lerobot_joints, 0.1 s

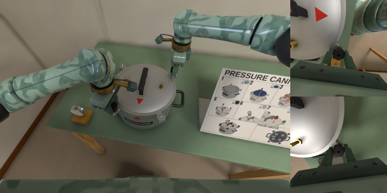R joints 94 19 -105 67 121 -89 173, 573 -132 175, 0 0 -100, 99 -16 0, 35. L joints 62 33 -69 119 113 -130 -164, 382 120 177, 0 0 -100, -95 32 0, 34. Torso joints 354. Base. Head 0 56. Camera 132 0 618, 56 0 -83, 0 -100 0
{"right_j1.pos": 94.3, "right_j2.pos": 19.2, "right_j3.pos": -105.0, "right_j4.pos": 66.8, "right_j5.pos": 120.9, "right_j6.pos": -89.2, "right_j7.pos": 172.7, "right_grip.pos": 32, "left_j1.pos": 62.4, "left_j2.pos": 33.4, "left_j3.pos": -69.0, "left_j4.pos": 119.0, "left_j5.pos": 112.9, "left_j6.pos": -130.3, "left_j7.pos": -164.1, "left_grip.pos": 31, "t1.pos": 353.7, "forward.pos": 0.0, "left.pos": 0.0, "turn_left.pos": 0.0, "pan.pos": 0.0, "tilt.pos": 56.1}

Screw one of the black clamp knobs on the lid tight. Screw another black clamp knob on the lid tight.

{"right_j1.pos": 94.4, "right_j2.pos": 19.2, "right_j3.pos": -105.1, "right_j4.pos": 67.0, "right_j5.pos": 121.0, "right_j6.pos": -89.2, "right_j7.pos": 172.9, "right_grip.pos": 27, "left_j1.pos": 62.6, "left_j2.pos": 33.5, "left_j3.pos": -69.1, "left_j4.pos": 119.3, "left_j5.pos": 113.3, "left_j6.pos": -130.3, "left_j7.pos": -163.7, "left_grip.pos": 27, "t1.pos": 353.9, "forward.pos": 0.1, "left.pos": 0.0, "turn_left.pos": 0.0, "pan.pos": 0.0, "tilt.pos": 56.1}
